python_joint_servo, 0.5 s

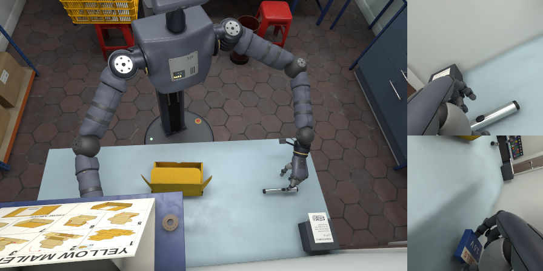R joints 49 47 -42 52 100 -60 -107, 667 -415 39, 49 -9 -87, 19 98 0, 30, tips 15 14 124, 15 76 125, 6 43 65, -10 41 58, -22 40 53. L joints 68 50 -83 76 97 -25 -4, 673 240 77, 13 -32 -94, -91 34 -24, 39, tips 15 -10 124, 15 -84 126, 6 -43 74, -10 -40 66, -21 -39 59. Torso joints 689. Base. Camera 754 -265 1071, -39 25 -89, 43 90 6
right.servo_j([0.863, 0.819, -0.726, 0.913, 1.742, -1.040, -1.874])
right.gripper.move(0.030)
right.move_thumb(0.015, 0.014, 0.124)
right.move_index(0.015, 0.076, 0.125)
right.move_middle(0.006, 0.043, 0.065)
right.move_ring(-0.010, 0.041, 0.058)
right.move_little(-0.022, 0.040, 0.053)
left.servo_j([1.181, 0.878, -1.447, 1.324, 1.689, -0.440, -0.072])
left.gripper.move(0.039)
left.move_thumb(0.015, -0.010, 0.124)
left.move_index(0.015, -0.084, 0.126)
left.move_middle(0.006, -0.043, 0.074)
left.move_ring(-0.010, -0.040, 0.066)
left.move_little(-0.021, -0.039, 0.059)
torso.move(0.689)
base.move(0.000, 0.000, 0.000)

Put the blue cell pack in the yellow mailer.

right.servo_j([0.858, 0.837, -0.722, 0.946, 1.742, -1.045, -1.852])
right.gripper.move(0.016)
right.move_thumb(0.016, 0.028, 0.123)
right.move_index(0.016, 0.062, 0.123)
right.move_middle(0.006, 0.044, 0.063)
right.move_ring(-0.010, 0.043, 0.056)
right.move_little(-0.021, 0.041, 0.052)
left.servo_j([1.181, 0.879, -1.448, 1.325, 1.688, -0.439, -0.070])
left.move_thumb(0.015, -0.009, 0.124)
left.move_middle(0.006, -0.043, 0.075)
left.move_little(-0.021, -0.039, 0.058)
base.move(0.000, 0.000, 0.001)
